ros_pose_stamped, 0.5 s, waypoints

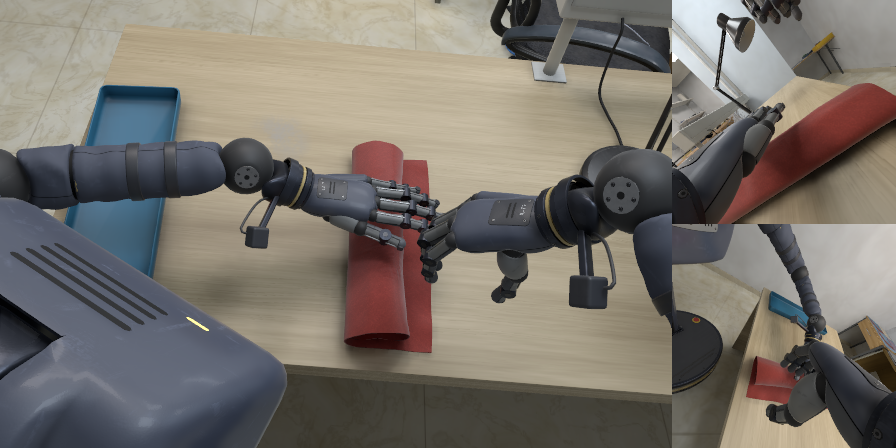R 459 -111 193, 0 0 -100, -17 99 0, 60, tips 15 10 125, 21 84 125, 4 84 125, -13 85 122, -28 87 109. L 557 41 22, 21 -41 -89, -40 79 -46, 29, tips 56 -104 74, 27 -143 97, 5 -153 102, -18 -144 97, -39 -121 87. Camera 30 -152 821, 53 26 -81, 52 -85 7
right_pose: {position: {x: 0.4585, y: -0.1106, z: 0.1935}, orientation: {x: 0.086, y: -0.996, z: 0.000, w: 0.000}}
right_gripper: {position: 0.0597}
right_thumb: {thumb_x: 0.0147, thumb_y: 0.0096, thumb_z: 0.1246}
right_index: {index_x: 0.0213, index_y: 0.0843, index_z: 0.1253}
right_middle: {middle_x: 0.0037, middle_y: 0.0843, middle_z: 0.1252}
right_ring: {ring_x: -0.0126, ring_y: 0.0850, ring_z: 0.1216}
right_little: {little_x: -0.0276, little_y: 0.0870, little_z: 0.1092}
left_pose: {position: {x: 0.5574, y: 0.0414, z: 0.0225}, orientation: {x: -0.227, y: 0.945, z: -0.229, w: 0.056}}
left_gripper: {position: 0.0291}
left_thumb: {thumb_x: 0.0561, thumb_y: -0.1039, thumb_z: 0.0742}
left_index: {index_x: 0.0269, index_y: -0.1430, index_z: 0.0968}
left_middle: {middle_x: 0.0045, middle_y: -0.1530, middle_z: 0.1017}
left_ring: {ring_x: -0.0176, ring_y: -0.1445, ring_z: 0.0970}
left_little: {little_x: -0.0393, little_y: -0.1214, little_z: 0.0874}

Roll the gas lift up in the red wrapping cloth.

right_pose: {position: {x: 0.4585, y: -0.1105, z: 0.1932}, orientation: {x: 0.086, y: -0.996, z: 0.000, w: 0.000}}
right_thumb: {thumb_x: 0.0148, thumb_y: 0.0095, thumb_z: 0.1246}
right_index: {index_x: 0.0207, index_y: 0.0843, index_z: 0.1259}
right_middle: {middle_x: 0.0037, middle_y: 0.0843, middle_z: 0.1251}
right_ring: {ring_x: -0.0125, ring_y: 0.0853, ring_z: 0.1213}
right_little: {little_x: -0.0271, little_y: 0.0871, little_z: 0.1089}
left_pose: {position: {x: 0.5621, y: 0.0326, z: 0.0211}, orientation: {x: -0.227, y: 0.945, z: -0.228, w: 0.055}}
left_gripper: {position: 0.0296}
left_thumb: {thumb_x: 0.0559, thumb_y: -0.1041, thumb_z: 0.0741}
left_index: {index_x: 0.0270, index_y: -0.1430, index_z: 0.0968}
left_middle: {middle_x: 0.0044, middle_y: -0.1532, middle_z: 0.1016}
left_ring: {ring_x: -0.0177, ring_y: -0.1445, ring_z: 0.0970}
left_little: {little_x: -0.0401, little_y: -0.1222, little_z: 0.0849}
